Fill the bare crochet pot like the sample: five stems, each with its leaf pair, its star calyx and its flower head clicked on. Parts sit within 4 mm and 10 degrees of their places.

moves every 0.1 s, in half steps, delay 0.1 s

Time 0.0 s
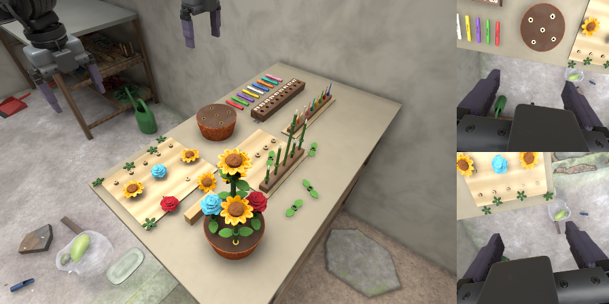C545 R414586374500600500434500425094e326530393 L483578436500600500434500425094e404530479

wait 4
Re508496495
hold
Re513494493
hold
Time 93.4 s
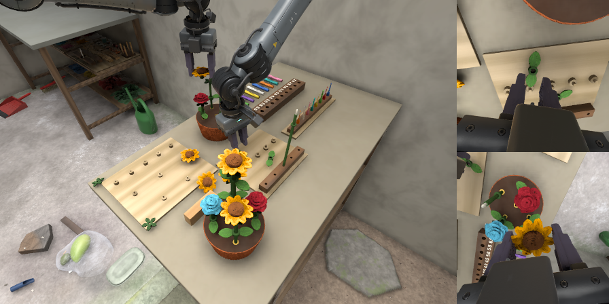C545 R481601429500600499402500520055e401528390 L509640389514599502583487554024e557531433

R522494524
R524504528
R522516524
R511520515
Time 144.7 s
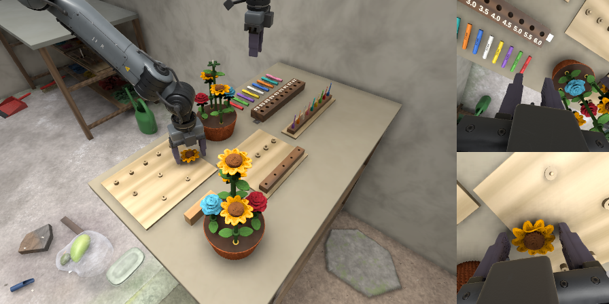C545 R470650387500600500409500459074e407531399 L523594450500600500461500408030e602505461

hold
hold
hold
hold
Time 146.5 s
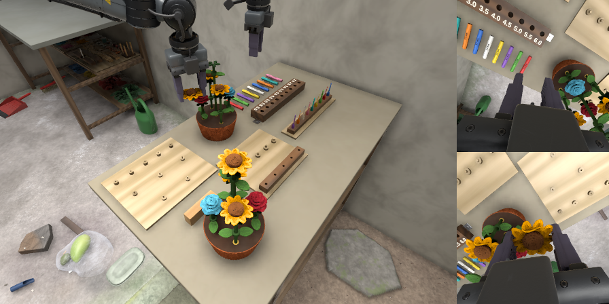C545 R477596402500600499409500458053e388525401 L523594450500600500461500408030e602505461

R538426567
R535434565e539516489
R526452552
R519472537
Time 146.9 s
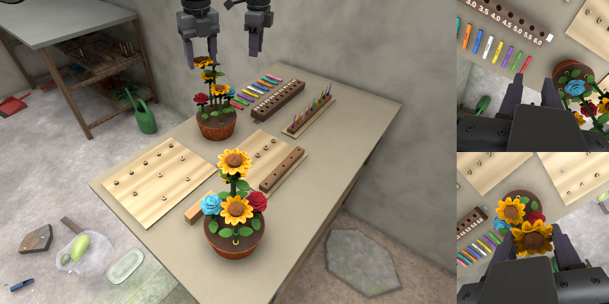C545 R485581416500600499409500458053e396528397 L524594450500600500461500408030e602505461

R509488517
hold
hold
hold
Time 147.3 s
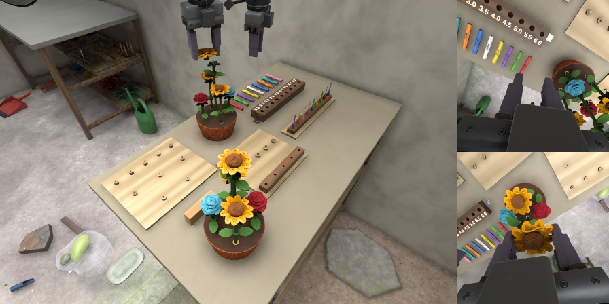C545 R486580417500600500409500458053e398528397 L523594450500600500461500408030e602505461

R500500500
R505498508
R514494519
R520500528
R520512528
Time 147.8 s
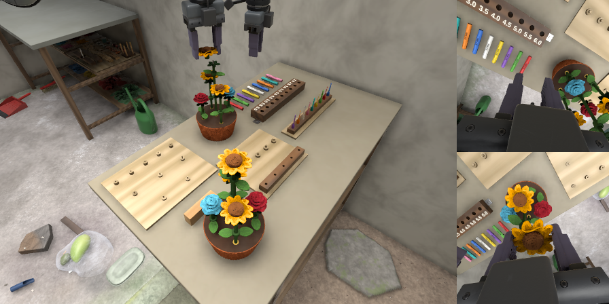C545 R488580420500600500409500458053e401529397 L523594450500600500461500408030e602505461

R514520521
R507520509
R502518502
R500518500
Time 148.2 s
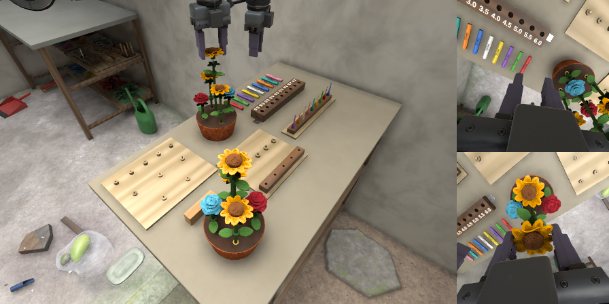C545 R490584424500600500409500458053e404530397 L523594450500600500461500408030e602505461

R500516500
R498518500
R498518498
hold
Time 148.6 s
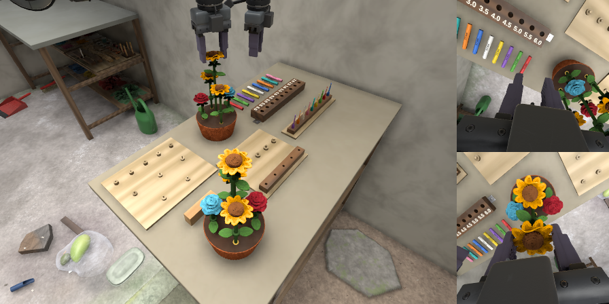C545 R490587424500600500409500458053e404530396 L523594450500600500461500408030e602505461

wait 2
R498504500
R498502500500500500521
R498500500
hold
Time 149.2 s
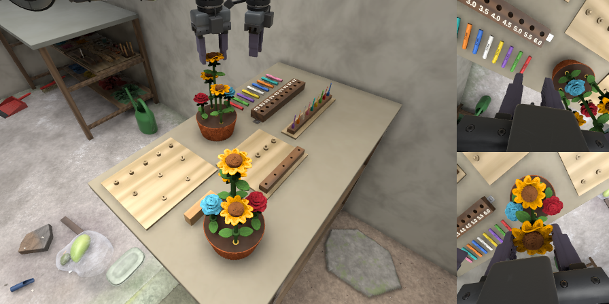C545 R490587424500600500409500459053e404530396 L523594450500600500461500408030e602505461

hold
hold
hold
R500498500
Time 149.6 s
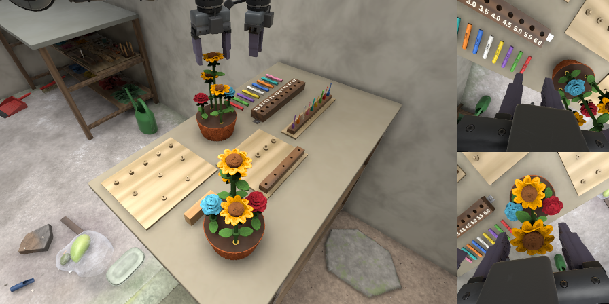C545 R490587424500600500409500458074e404530396 L523594450500600500461500408030e602505461

R500480500
R498460498
R492450495
R479450488500500500510
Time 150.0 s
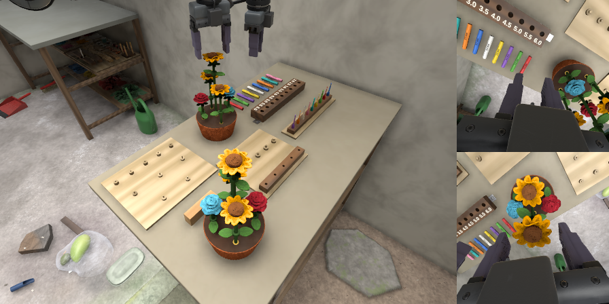C545 R489579423500600500409500458074e403530397 L523594450500600500461500408030e602505461

R454466472
R432488455500500500518
R419508446
R417518447500500500519
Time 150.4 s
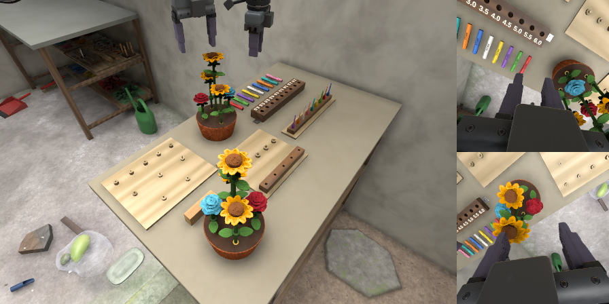C545 R476575415501600500409501458089e387524395 L523594450500600500461500408030e602505461

R419522448
R426520452
R443516461
R460512473498500502500
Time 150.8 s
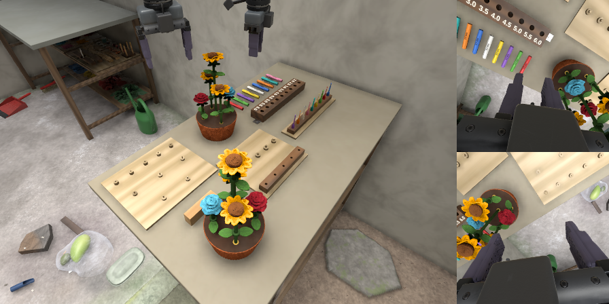C545 R459580404500600500409501458094e370513400 L523594450500600500461500408030e602505461

R481506488
hold
R500500498
hold
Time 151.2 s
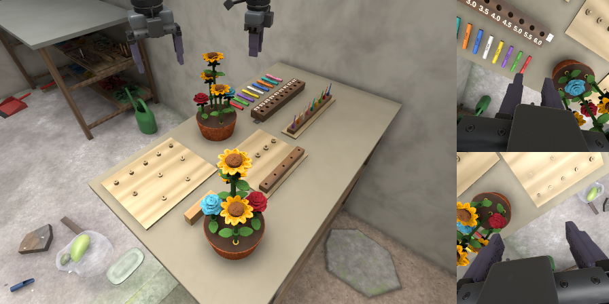C545 R458580403500600500409500458094e368511400 L523594450500600500461500408030e602505461

hold
hold
hold
hold
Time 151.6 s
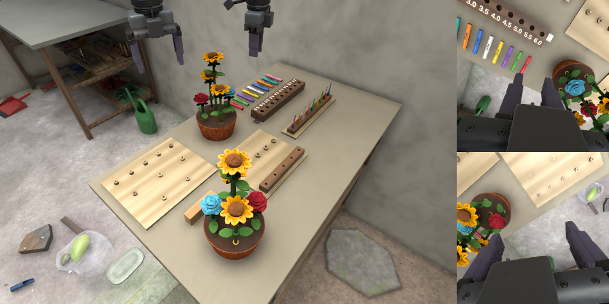C545 R458580402500600500409500458094e368511400 L523594450500600500461500408030e602505461

hold
hold
hold
hold
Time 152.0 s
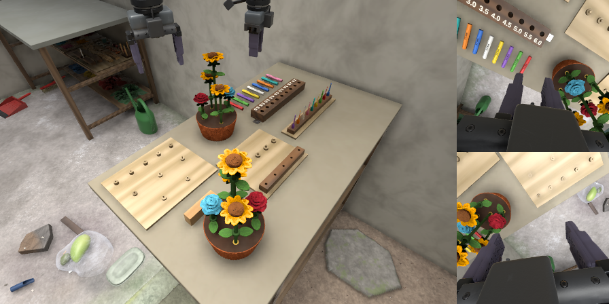C545 R458580403500600500409500458094e368511400 L523594450500600500461500408030e602505461

done
